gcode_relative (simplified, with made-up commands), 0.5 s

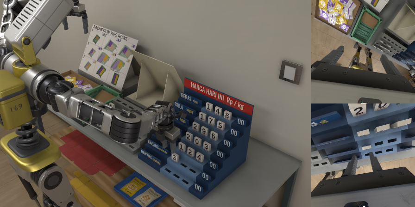R 375 -422 123, 16 0 -99, 1 -100 0, 37. L 403 220 469, 0 0 -100, 30 -95 0, 110. Base. Camera -445 -1208 1043, 59 61 -53, 71 -70 -2

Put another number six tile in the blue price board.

T1 G91 G1 X8.9 Y102.7 Z12.5 A-0.1 B-1.4 C-0.1 S36.8
